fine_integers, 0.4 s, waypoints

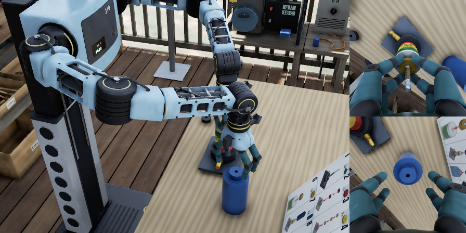R 583 -173 182, 0 0 -100, 90 -44 0, 73, tips 18 -45 131, 19 45 131, -19 45 131, -19 -45 131. L 501 21 158, 0 0 -100, 70 -72 0, 13, tips 19 14 130, 19 -15 131, -19 -8 130, -19 7 130. Base. Camera 739 -1009 1017, -29 73 -62, 94 34 -4
58346,-17335,18151,-26641,-16602,0,7337,1838,-4486,13096,1857,4471,13118,-1857,4464,13094,-1857,-4509,13089,50082,2080,15776,-29094,-11852,33,1280,1902,1433,13021,1857,-1467,13058,-1857,-847,12950,-1857,658,12976,0,0,0

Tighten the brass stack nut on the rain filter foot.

58363,-17320,18157,-26643,-16606,3,7336,1839,-4533,13091,1857,4465,13115,-1857,4467,13084,-1857,-4583,13090,50086,2143,15782,-28368,-13535,-38,2534,1880,2180,13037,1857,-2152,13069,-1857,-1718,12994,-1857,1658,13023,-8,-8,0
